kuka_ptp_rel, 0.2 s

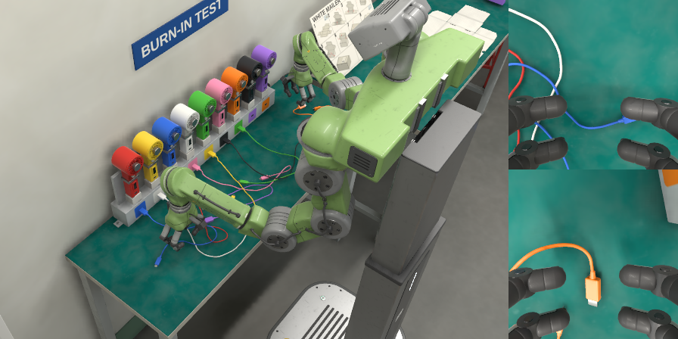R joints 29 31 20 44 142 118 128, 560 -459 57, 0 3 -100, 96 -30 -1, 38, tips 18 -27 131, 18 27 131, -18 27 131, -18 -27 130. L joints 22 -16 51 80 114 156 1, 428 338 110, 0 0 -100, 0 100 0, 38, tips 18 27 131, 18 -27 131, -18 -27 130, -18 27 130. Torso joints 753. Base. Camera -345 1065 1531, 40 -55 -73, -79 -61 3

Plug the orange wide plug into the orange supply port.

R: PTP_REL {A1 -0.06, A2 0.33, A3 -0.26, A4 -0.28, A5 0.12, A6 -0.26, A7 0.20}
L: PTP_REL {A1 -0.04, A2 0.21, A3 -0.14, A4 -0.13, A5 0.04, A6 -0.06, A7 0.09}
L: GRIP(38.4)
